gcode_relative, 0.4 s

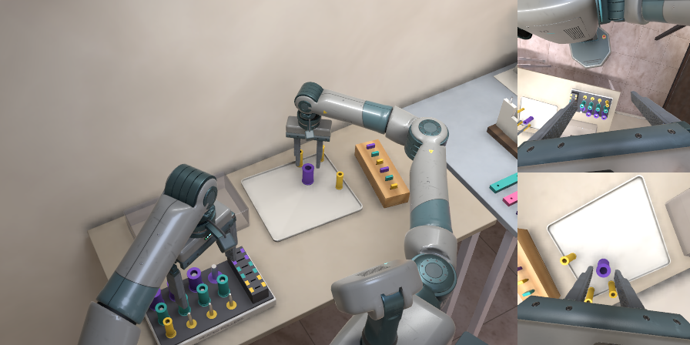R 628 -533 93, 0 0 -100, 87 50 0, 51. L 369 132 488, 0 0 -100, 0 100 0, 128. Base. Camera -198 573 1550, 46 -49 -74, -76 -65 -4

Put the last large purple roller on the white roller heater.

T1 G91 G1 X-0.8 Y-0.3 Z-33.1
